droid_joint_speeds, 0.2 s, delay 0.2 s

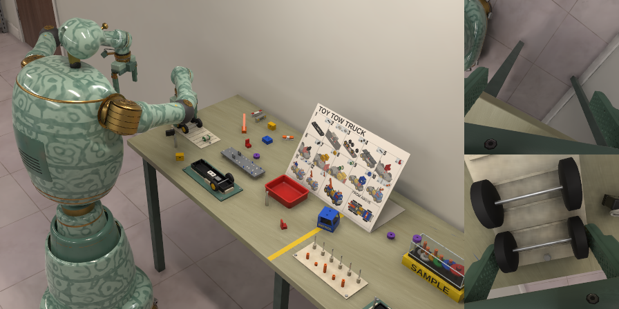R joints 74 -1 -68 54 93 -112 7, 574 -9 31, 0 -1 -100, -98 18 0, 90. L joints 98 52 -90 109 123 -108 13, 479 244 151, 0 0 -100, 98 19 0, 110. Torso joints 276. Base. Camera -928 -1592 1410, 61 54 -58, 66 -75 0

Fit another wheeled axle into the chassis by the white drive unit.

[0.00, 0.00, 0.00, 0.00, 0.00, 0.00, 0.00, 0.18, 0.00, 0.00, 0.00, 0.00, 0.00, 0.00, 0.00, 0.00, 0.000, 0.000, 0.000, 0.00]
